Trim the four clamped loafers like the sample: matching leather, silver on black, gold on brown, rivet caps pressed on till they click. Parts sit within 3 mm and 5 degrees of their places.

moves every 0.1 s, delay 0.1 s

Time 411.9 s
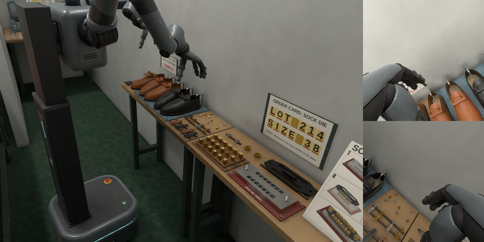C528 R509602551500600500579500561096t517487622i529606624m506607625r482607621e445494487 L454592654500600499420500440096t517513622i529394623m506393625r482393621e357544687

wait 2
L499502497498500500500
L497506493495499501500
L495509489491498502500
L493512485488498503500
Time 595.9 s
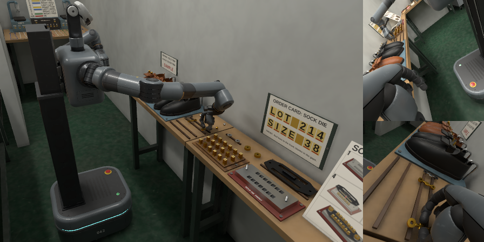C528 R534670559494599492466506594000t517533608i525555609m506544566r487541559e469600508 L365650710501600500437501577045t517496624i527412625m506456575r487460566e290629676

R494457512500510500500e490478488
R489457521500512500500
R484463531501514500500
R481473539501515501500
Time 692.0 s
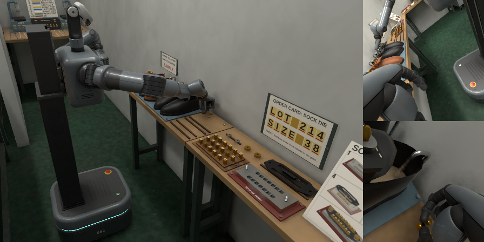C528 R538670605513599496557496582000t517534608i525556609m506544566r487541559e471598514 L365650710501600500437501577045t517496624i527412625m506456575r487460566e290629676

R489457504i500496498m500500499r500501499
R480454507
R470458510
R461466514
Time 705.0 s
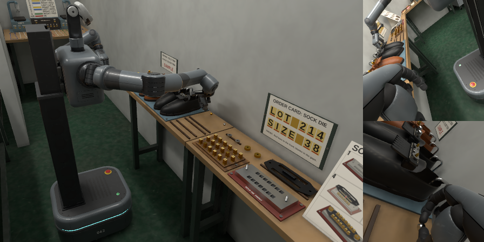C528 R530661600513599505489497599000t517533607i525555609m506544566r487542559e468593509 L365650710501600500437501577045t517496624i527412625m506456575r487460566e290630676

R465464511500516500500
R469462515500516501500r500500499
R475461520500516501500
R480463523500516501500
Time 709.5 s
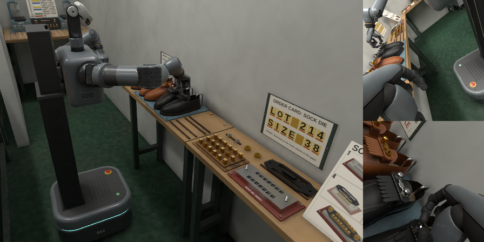C528 R504649620514599498541496591000t517533608i525555610m506544567r487542559e469589511 L365650710501600500437501577045t517496624i527412625m506456575r487460566e290629676

R500504499t502511495i499489493m500501498r500501498
R500505499t502512494i499488492m500501498
R500506499
Rt502512495r500500499
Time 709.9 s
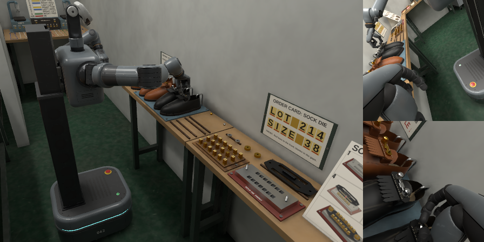C528 R503649620514599498541496591000t517533607i525555609m506545564r486543557e469589511 L365650710501600500437501577045t517496624i527412625m506456575r487460566e290629676

R501507499
R500508500
R500509500
R500510499
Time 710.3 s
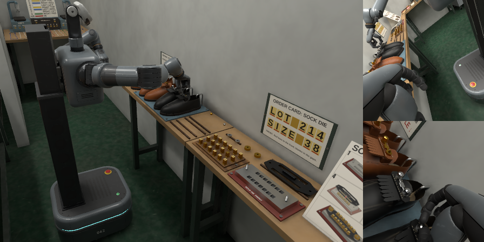C528 R503650620515599498541495591000t516533607i525555609m506545564r486543556e469589511 L365650709501600500437501577045t517496624i527412625m506456575r487460566e290629676

R501510499
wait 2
R500508499t502508497i500492495
R500506499t501502499i500498499
Rt500499500i500501500
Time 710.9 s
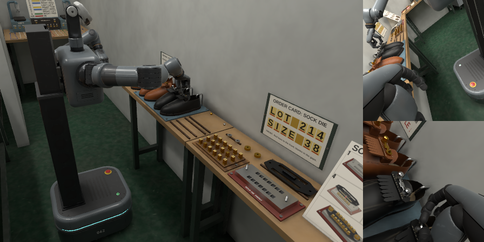C528 R503650620514599498541496591000t516533607i525555609m506545564r486543556e469589511 L365650710501600500437501577045t517496624i527412625m506456575r487460566e290629676

R500504499t500498500
R500496499t500497501i500502500
R502487499t500497501i500503500
R507480495500498499500t500493502i501510500m500499503r500499502
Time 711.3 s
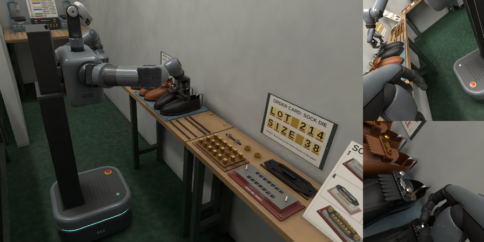C528 R504649620514599498541496591003t516531607i525557609m506545564r486543556e468588510 L365650710501600500437501577045t517496624i527412625m506456575r487460566e290629676

R513480490500494497500t501494501m500499507r500498506
R523494482500490495500t501497500m500498507r500497507
R532510475500487494500t501500500m500500506r500498506
R536520472500485494500m500500505r500500505
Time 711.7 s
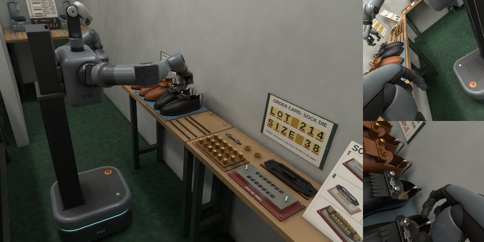C528 R511644614519598500531494595013t517525608i526566609m506543571r487540563e465587506 L365650710501600500437501577045t517496624i527412625m506456575r487460566e290629676

R536521472500484493500
R534519473501483492500
R532518474501483492500
R531518475501484493500
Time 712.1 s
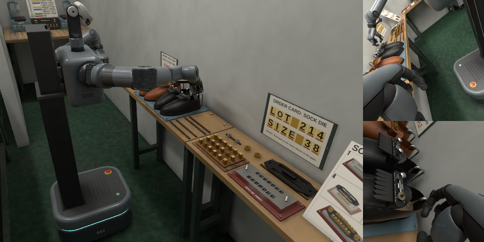C528 R527653603529596507506491599012t517526608i526566609m506543575r487541566e464589504 L365650710501600500437501577045t517496624i527412625m506456575r487460566e290629676

R532519475502483493500
R533519474503483493500
R533519473503483493500e509522509
R533519473503484493500e511523513
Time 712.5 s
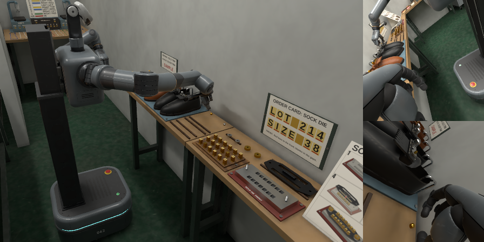C528 R540660594534592516484489598012t517526608i526566609m506543575r487541566e466595505 L365650710501600500437501577045t517496624i527412625m506456575r487460566e290629676

R533519475503485494500
R530517477502487495500
R525514480502490496500
R519510485502494497500
